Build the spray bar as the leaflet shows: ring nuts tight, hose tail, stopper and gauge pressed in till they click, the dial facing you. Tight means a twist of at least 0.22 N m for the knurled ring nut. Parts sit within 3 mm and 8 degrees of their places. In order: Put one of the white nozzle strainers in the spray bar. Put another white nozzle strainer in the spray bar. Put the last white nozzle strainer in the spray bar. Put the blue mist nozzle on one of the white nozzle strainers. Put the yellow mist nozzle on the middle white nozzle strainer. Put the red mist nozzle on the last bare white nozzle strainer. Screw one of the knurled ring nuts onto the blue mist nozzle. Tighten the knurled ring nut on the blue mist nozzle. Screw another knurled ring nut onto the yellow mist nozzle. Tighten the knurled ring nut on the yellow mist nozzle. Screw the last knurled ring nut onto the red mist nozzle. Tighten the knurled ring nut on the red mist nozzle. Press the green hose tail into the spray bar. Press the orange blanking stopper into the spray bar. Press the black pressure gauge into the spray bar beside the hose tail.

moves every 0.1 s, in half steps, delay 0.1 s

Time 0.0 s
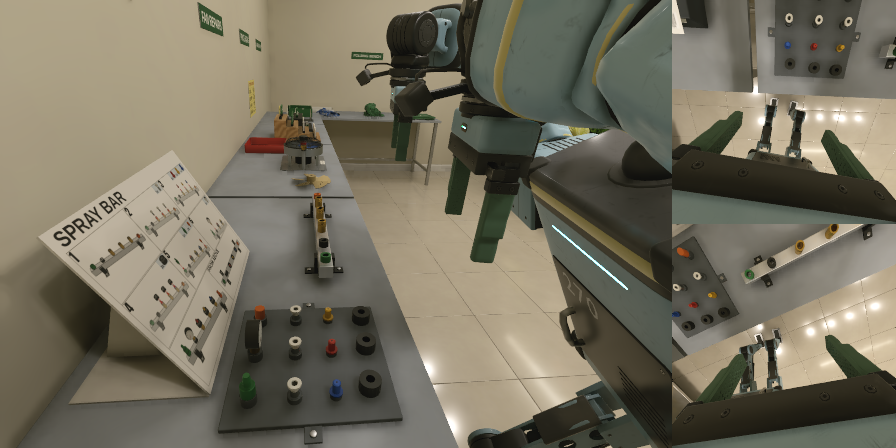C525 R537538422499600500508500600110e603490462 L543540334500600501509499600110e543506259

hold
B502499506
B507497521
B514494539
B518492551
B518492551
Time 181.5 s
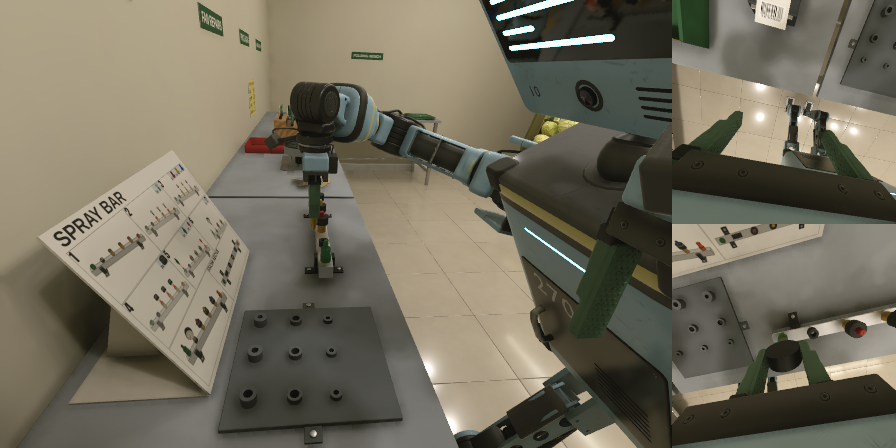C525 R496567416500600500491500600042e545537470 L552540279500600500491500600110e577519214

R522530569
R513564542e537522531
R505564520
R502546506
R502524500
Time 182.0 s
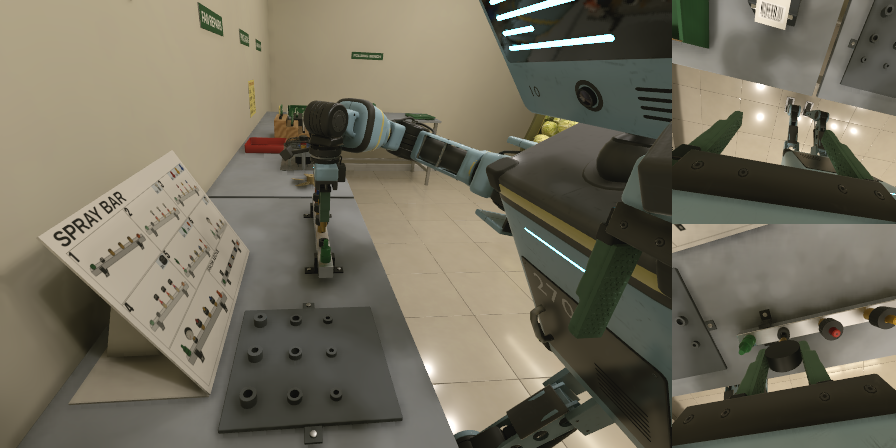C525 R499579427500600500491500600042e554542477 L552540279500600500491500600110e577519214

hold
hold
hold
R498510500
R500518500
R500522500
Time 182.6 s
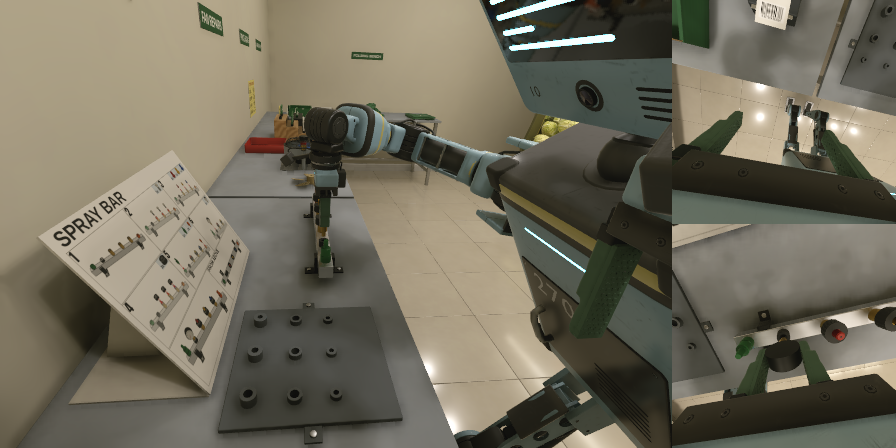C525 R499582427500600500491500600042e554543478 L552540279500600500491500600110e577519214

R500518500
R500518500
R500516500
R500510500
hold
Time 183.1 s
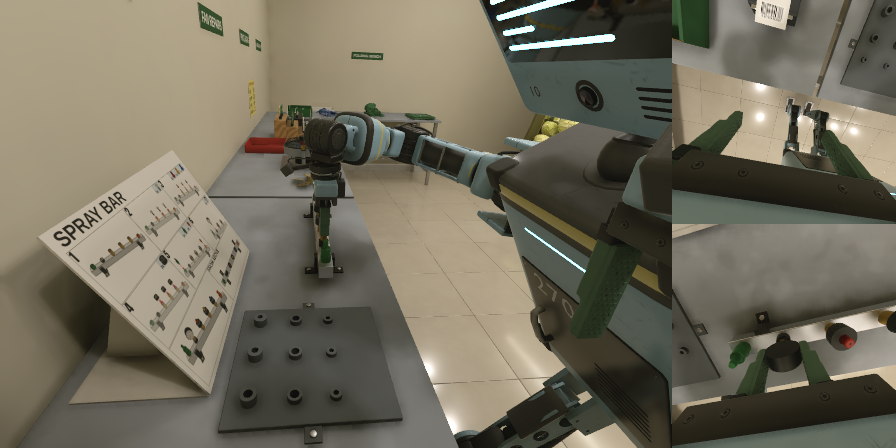C525 R499586427500600500491500600042e555544478 L552540279500600500491500600110e577519214

hold
hold
R500512500
R500520500
R500528500
R500534500
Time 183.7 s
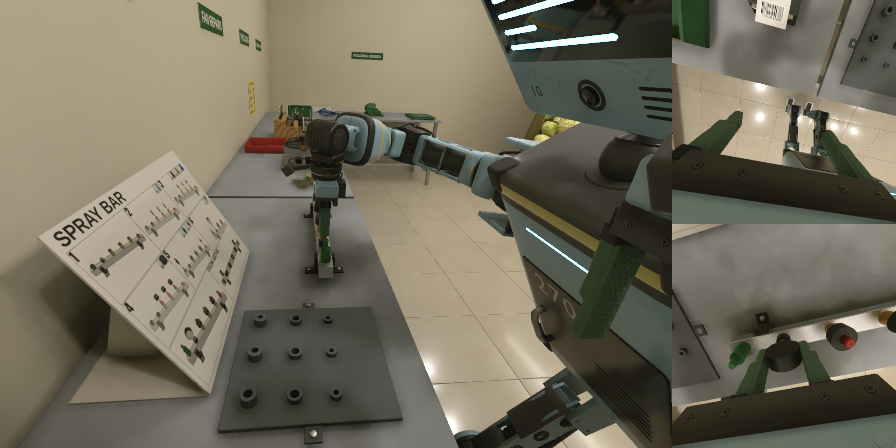C525 R499586427498600500491499600042e555545478 L552540278500600500491500600110e577519214

R502536500
hold
hold
R500524502
R500514502
R500504500
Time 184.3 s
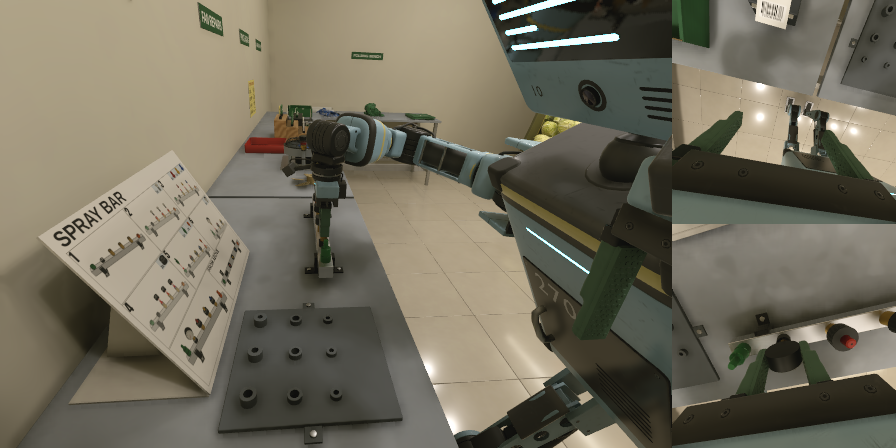C525 R499586427498600500491499600042e555545478 L552540278500600500490500600110e577519214

R500498500
R500496500
hold
hold
R500496500498500498515
hold
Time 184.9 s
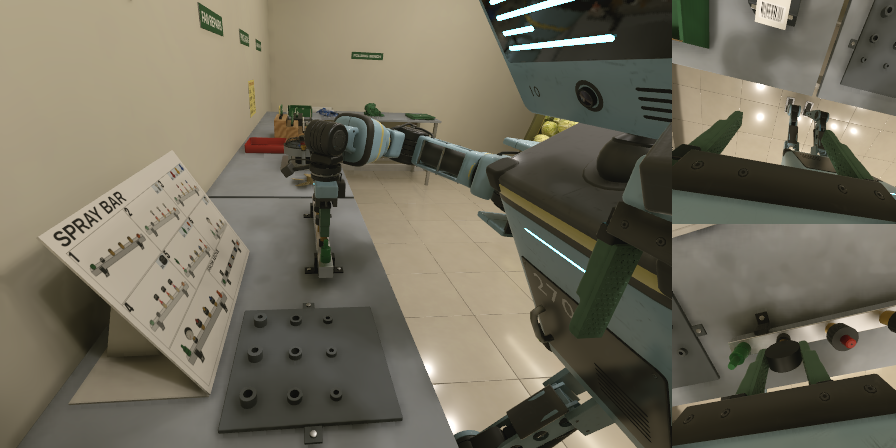C525 R499586427500600500491500600046e555545478 L552540279500600500491500600110e577519214

R500496500500500500500
hold
R500492500
R500474500
R502448500
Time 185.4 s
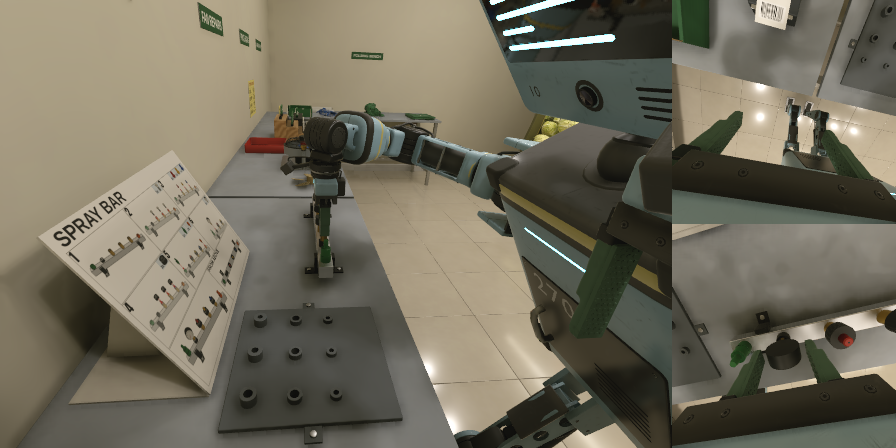C525 R499583427500600500491500600057e554544478 L552540279500600500491500600110e577519214

R504426500e494472492
R514418502e498466494
R534420503
R540436505
R532456505
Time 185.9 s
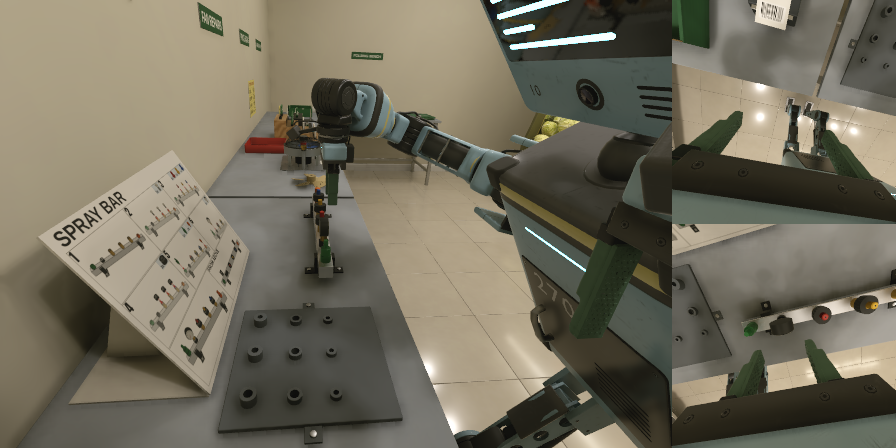C525 R506563427500600500491500600057e556537478 L552540279500600500491500600110e577519214

R520474503
hold
hold
hold
hold
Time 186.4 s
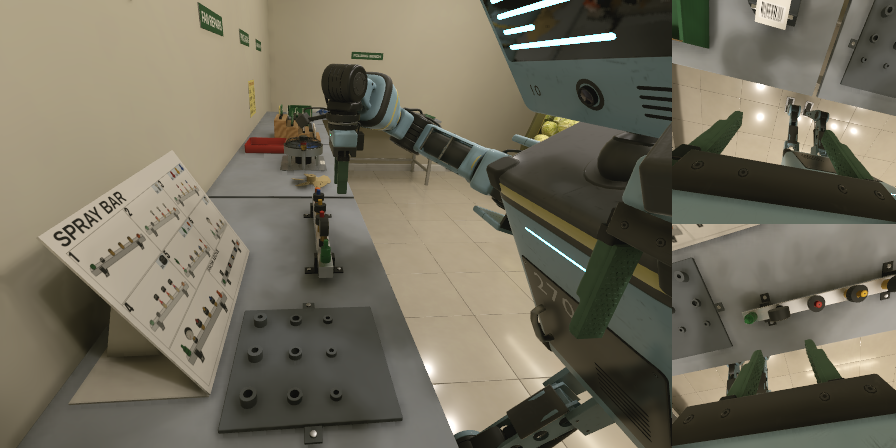C525 R508560428500600500491500600057e557536478 L552540279500600500491500600110e577519214

hold
hold
hold
hold
hold
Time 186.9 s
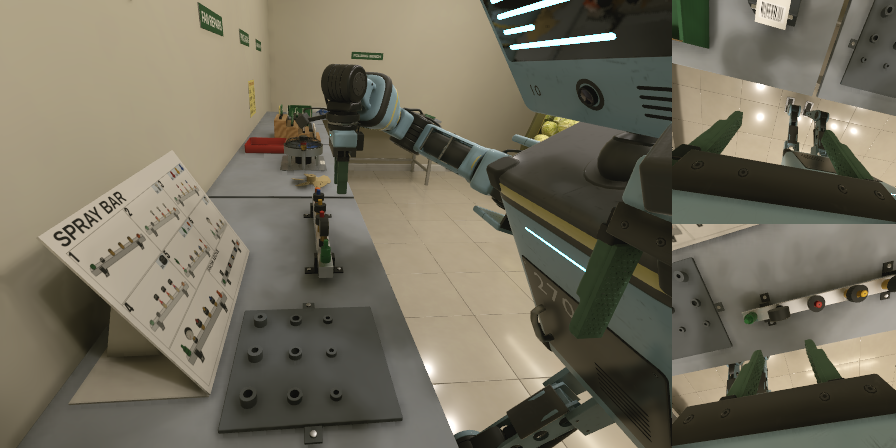C525 R508560428500600500491500600057e556536478 L552540279500600500491500600110e577519214

done
